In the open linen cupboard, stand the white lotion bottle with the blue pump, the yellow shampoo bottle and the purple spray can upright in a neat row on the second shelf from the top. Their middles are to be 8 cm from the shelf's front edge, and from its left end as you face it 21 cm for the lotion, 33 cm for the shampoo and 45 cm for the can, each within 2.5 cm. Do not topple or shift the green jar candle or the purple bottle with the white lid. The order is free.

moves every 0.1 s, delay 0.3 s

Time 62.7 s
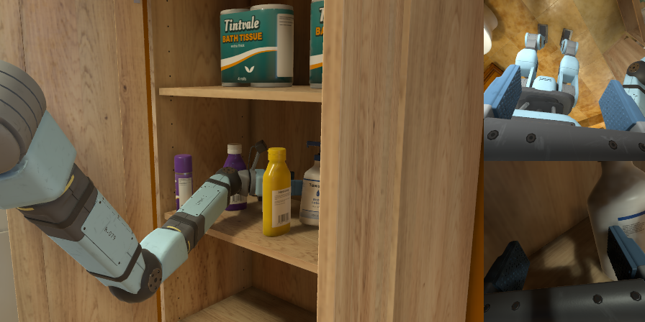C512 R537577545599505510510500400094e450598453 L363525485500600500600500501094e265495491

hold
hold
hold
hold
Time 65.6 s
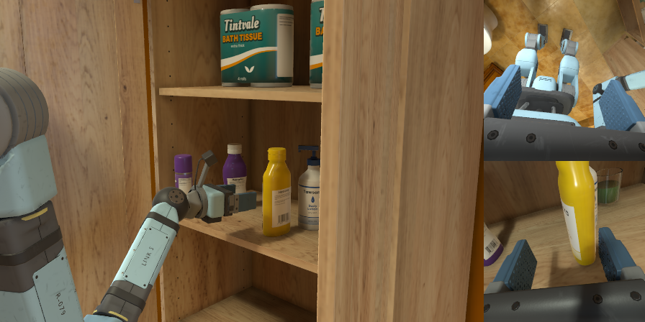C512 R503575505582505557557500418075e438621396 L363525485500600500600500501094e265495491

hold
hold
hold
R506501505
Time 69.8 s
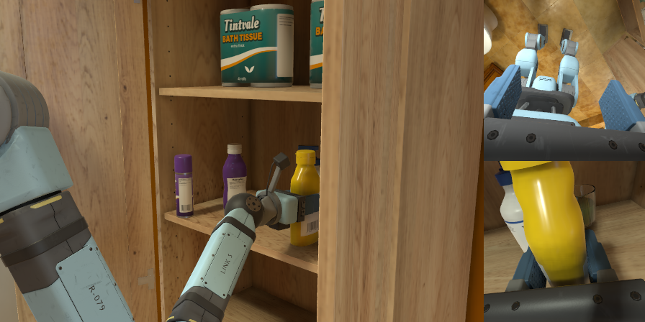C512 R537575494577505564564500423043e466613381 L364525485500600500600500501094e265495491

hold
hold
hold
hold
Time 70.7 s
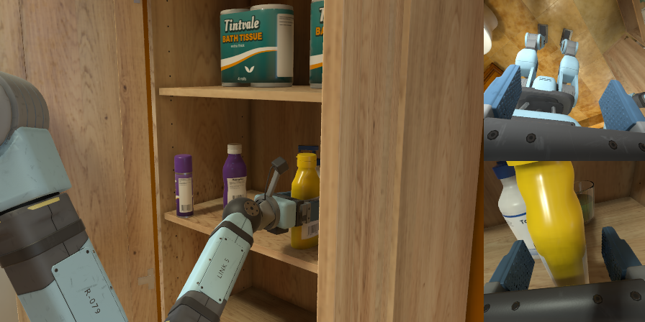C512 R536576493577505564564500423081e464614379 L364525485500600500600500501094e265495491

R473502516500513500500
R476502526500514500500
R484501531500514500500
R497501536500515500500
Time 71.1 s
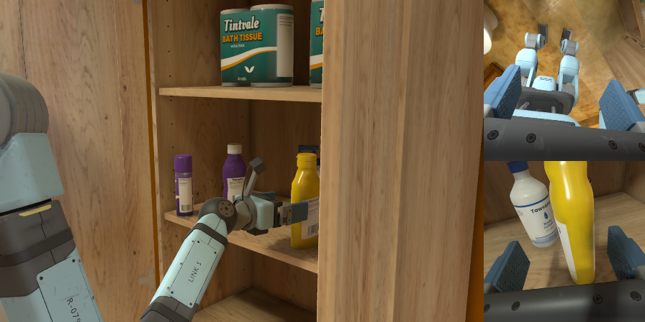C512 R525576491582505557557500418093e453618381 L364525485500600500600500501094e265495491

R509502540500515500500
R515502539500513500500
R516502533500510500500
R514501524500508500500
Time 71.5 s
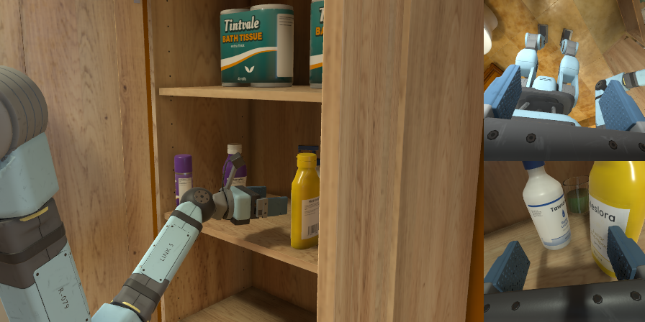C512 R520576506593505537537500407093e437621406 L363525485500600500600500501094e265495491

R511500515501505501500
R506500508501502501500
R502500502500501500500
hold
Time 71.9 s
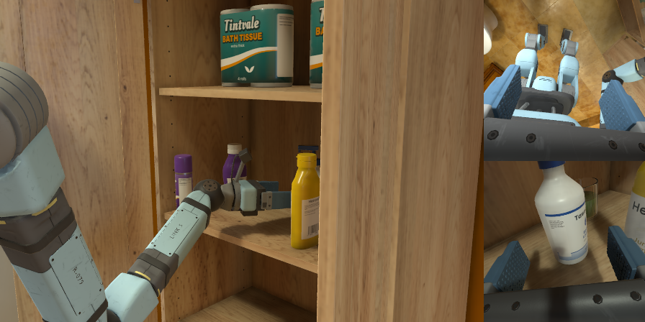C512 R527577519597505522522500403093e437615427 L363525485500600500600500501094e265495491

hold
R507501500
R516502501
R524503503e512495506
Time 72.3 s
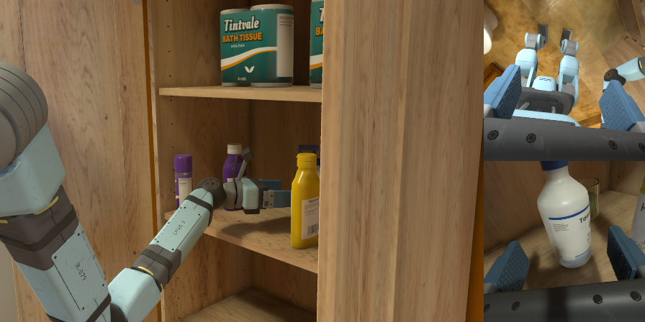C512 R528577520598505521521500402093e438614430 L363525485500600500600500501094e265495491

R528502505
R528502506
R526502505
R520501504
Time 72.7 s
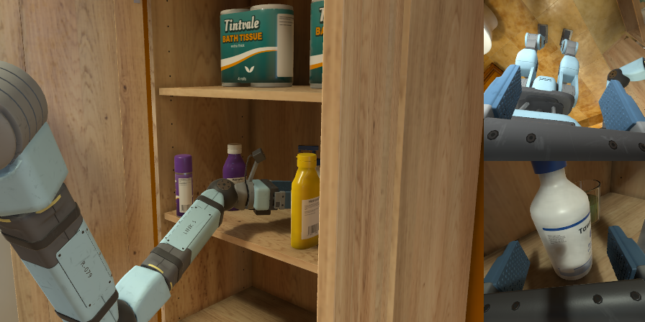C512 R536578521598505521521500402093e442613431 L363525485500600500600500501094e265495491

R514500503
hold
R501500500
R500500500500500500460
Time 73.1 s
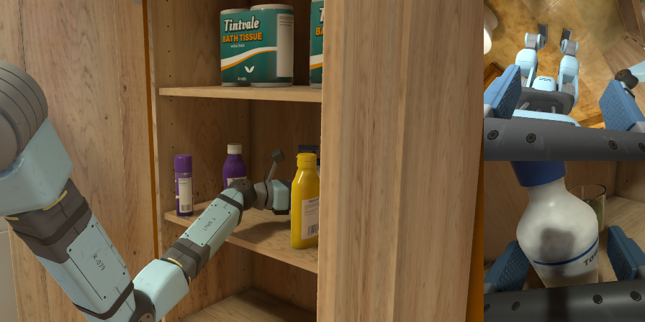C512 R546579523598505521521500402093e449609434 L364525485500600500600500501094e265495491

R500500500500500500460
R500500500500500500460
R500500500500500500460
R500499500500500500490
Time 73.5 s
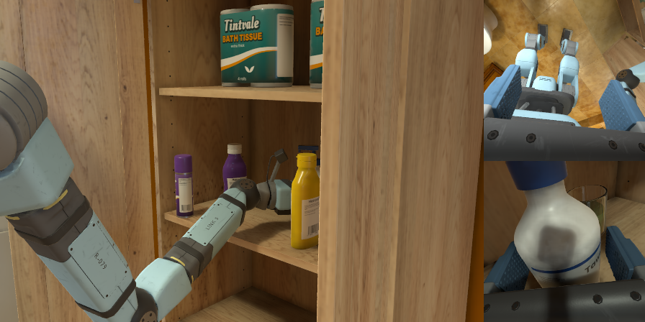C512 R547579524598505521521500402079e450609435 L363525485500600500600500501094e265495491

R500496500500500500490
R500492500500500500490
R500487500
R499486499
R499489499
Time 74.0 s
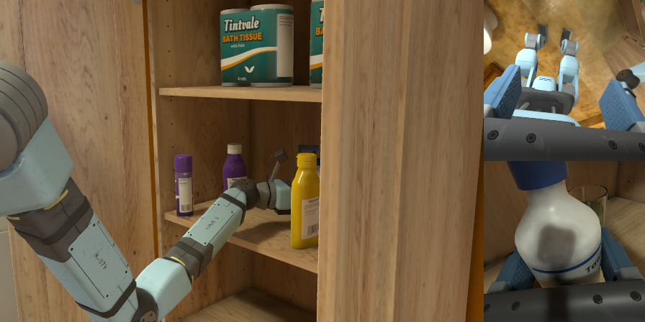C512 R547578524598505521521500402071e450609435 L364525485500600500600500501094e265495491

hold
hold
hold
R494499501500497500500
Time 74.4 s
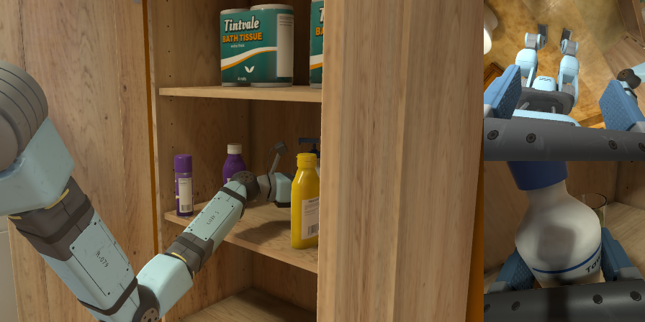C512 R547574524598505521521500402071e451608436 L364525485500600500600500501094e265495491

R486498503500494500500
R478499505500491499500
R472499507500488499500
R466499509500486500500e489510484
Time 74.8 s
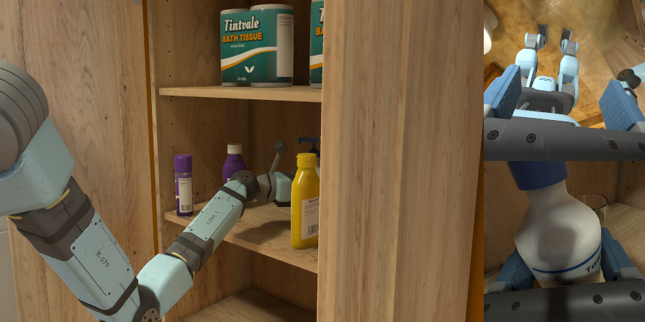C512 R546574524597506523523500403071e451608436 L364525485500600500600500501094e265495491

R462499510500485500500e490510483
R461500509500484500500e496509480
R462499509500484500500e500508478
R462499509501484499500e503506479
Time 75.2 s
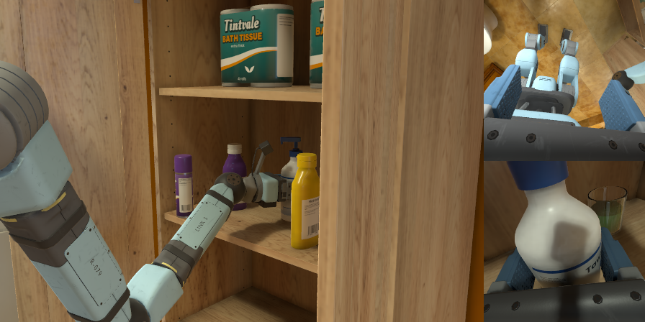C512 R534574527592506540540500408071e447612430 L364525485500600500600500501094e265495491

R463500509500484499500e506505480
R467500508500486500500
R472500507500488500500
R478503505500491500500
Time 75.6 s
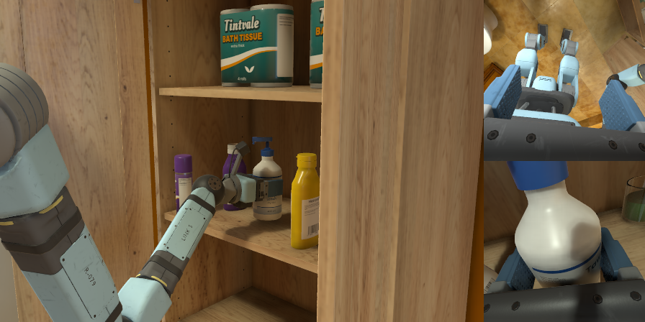C512 R517574532579505561561500421071e446616420 L364525485500600500600500501094e265495491

R483506504500493500500
R491508502
R497509501500498500523
hold
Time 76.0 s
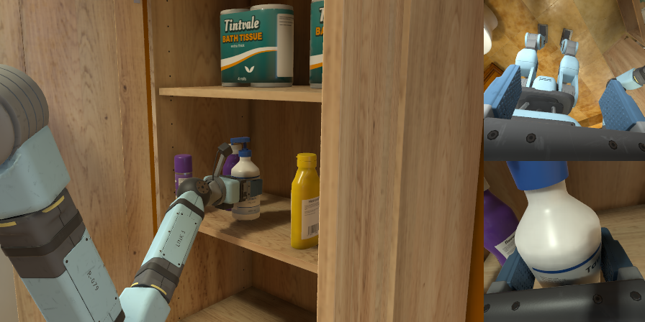C512 R504575535567506574574500433071e449617414 L364525485500600500600500501094e265495491

R500501499
hold
hold
hold
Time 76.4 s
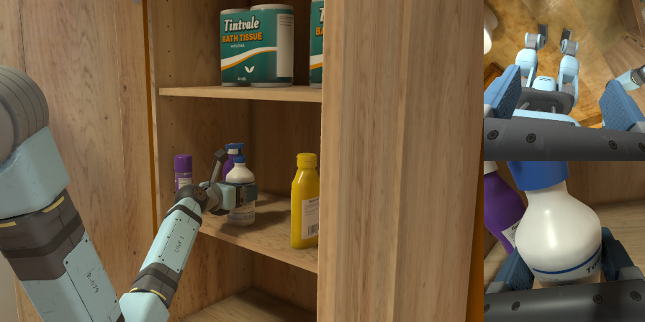C512 R501578535564506577577500436083e449617412 L364525485500600500600500501094e265495491

hold
R494499493
R489499486e489505488
R488499481e488505484
R491498478501501500500e493504480
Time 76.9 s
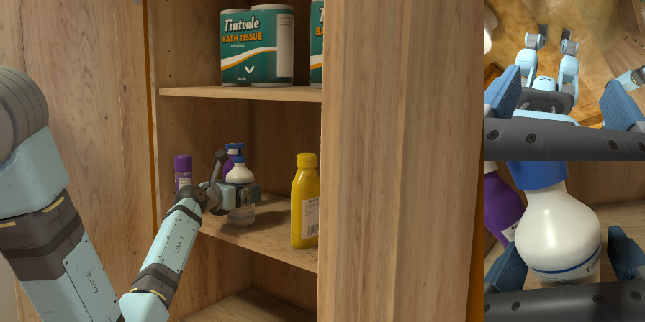C512 R501579535564506577577500436094e449617411 L364525485500600500600500501094e265495491

R500498471e499504474
R510499464500501500482e505503468
R517498458500502500500e509500463
R520496455500503500500e511498461
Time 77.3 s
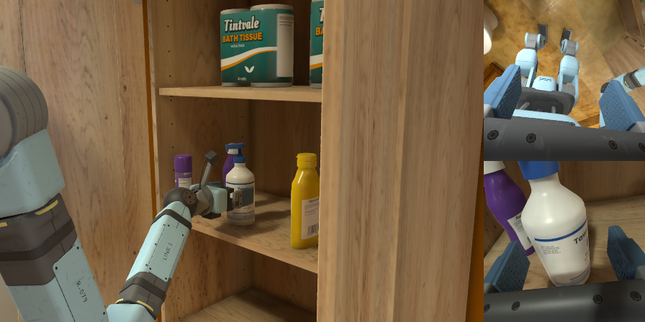C512 R497578525564505577577500436094e446619404 L363525485500600500600500501094e265495491

R521496455500503500500e511496460
R523496456500503500500e510494460
R525496458500503499500e510493462
R525497460e510492464
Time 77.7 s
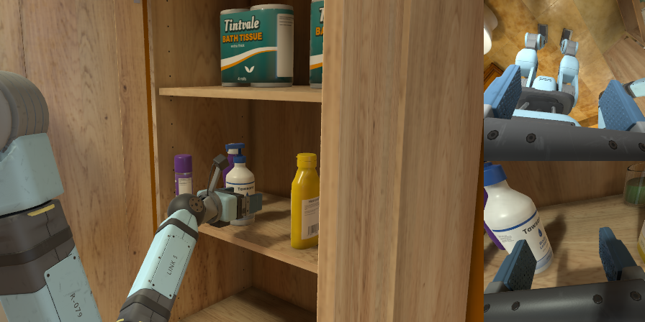C512 R504577506567505574575500433076e449620388 L363525485500600500600500501094e265495491

R524498465500502500500e508491468
R521498471500503500500
R517500479
R513500487500501500500
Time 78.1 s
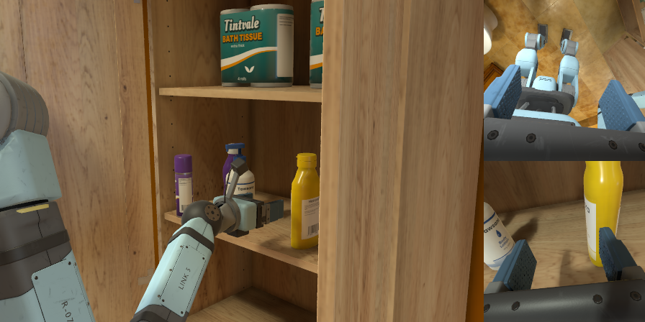C512 R515575488569505572572500431076e454616370 L363525485500600500600500501094e265495491

R507500494
R502500498
hold
hold
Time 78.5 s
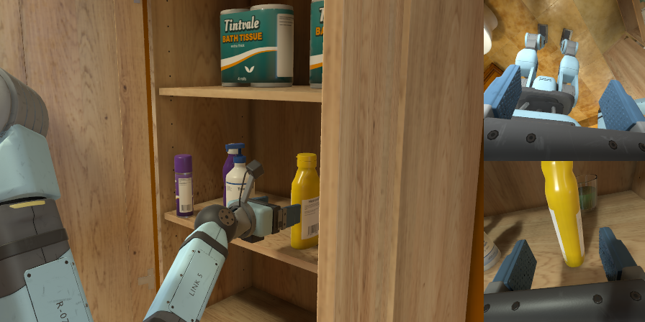C512 R522575479570505571571500429076e457613361 L363525485500600500600500501094e265495491

R506500506500500500497
R513501513500500500497
R519502518
R522502521
R522501522e516499523
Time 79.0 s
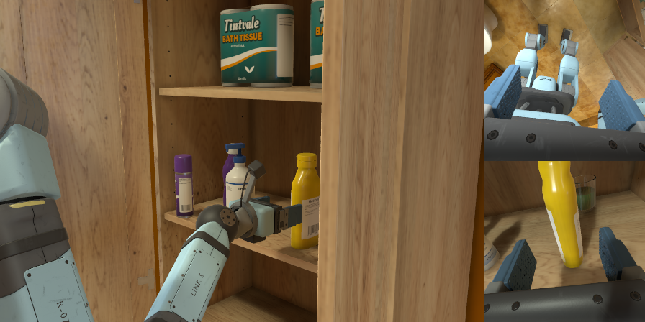C512 R523575480571505571571500429076e458612362 L363525485500600500600500501094e265495491

R519501520
R515501516
R511501511
R505501505
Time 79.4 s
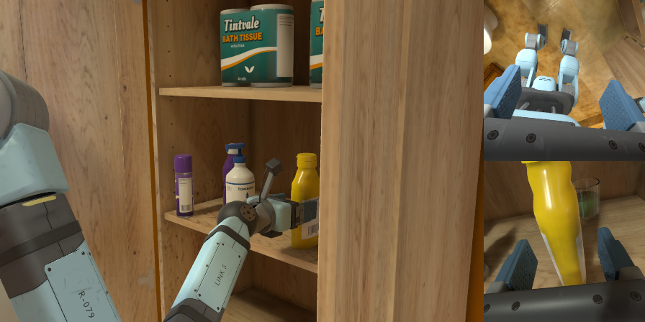C512 R532575489571505571571500429073e466612371 L364525485500600500600500501094e265495491

hold
R500499500
R500500500500500500460
R500500500500500500460
